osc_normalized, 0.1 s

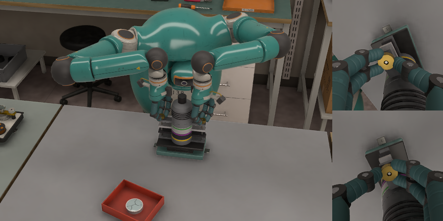R 353 -172 145, -6 5 -100, -72 69 8, 10, tips 0 -14 143, 12 12 145, -12 13 145. L 418 -43 146, -5 5 -100, 57 -82 -7, 10, tips 0 15 143, 12 -13 145, -12 -12 145. Base. Camera 1516 -469 1051, -78 21 -59, 27 96 -2

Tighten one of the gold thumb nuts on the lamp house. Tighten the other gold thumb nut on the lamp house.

[0.000, 0.000, 0.000, 0.000, 0.000, 0.000, 1.00, 0.000, 0.000, 0.000, 0.000, 0.000, 0.000, 0.000, 0.000, 0.000, 0.000, 0.000, 0.000, 0.000, 0.000, 0.000, 1.00, 0.000, 0.000, 0.000, 0.000, 0.000, 0.000, 0.000, 0.000, 0.000, 0.000, 0.000, 0.000]
